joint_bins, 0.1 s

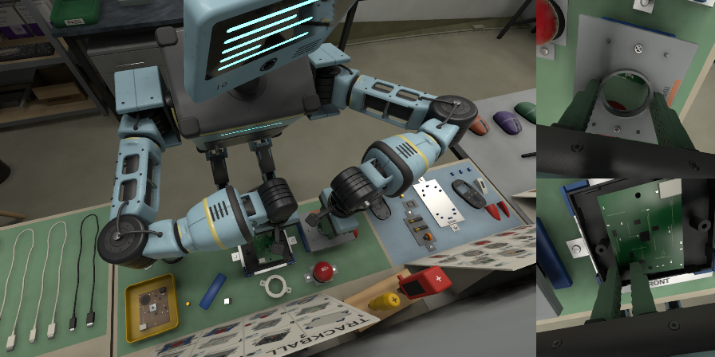R joints 118 15 -82 110 -91 97 -84, 411 -3 43, -2 1 -100, -2 -100 -1, 12. L joints 136 40 -98 118 100 -85 -13, 444 144 66, -2 -3 -100, -100 1 2, 57. Torso joints 303. Base. Camera 639 -105 727, -50 17 -85, 29 96 3

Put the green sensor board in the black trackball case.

127 128 127 128 126 127 128 0 128 128 128 128 128 128 128 104 128 128 128 128
